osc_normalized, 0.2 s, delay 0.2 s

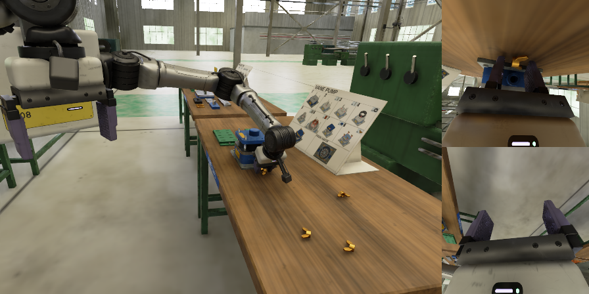R 519 -77 1131, 0 0 -100, 0 -100 0, 94. L 386 559 842, -51 27 -82, -46 -89 -1, 39. Camera 911 -175 1256, -66 66 -36, 70 72 2

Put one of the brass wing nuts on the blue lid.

[0.000, 0.000, 0.000, 0.000, 0.000, 0.000, -1.00, 0.000, 0.000, 0.000, 0.000, 0.000, 0.000, 1.00]
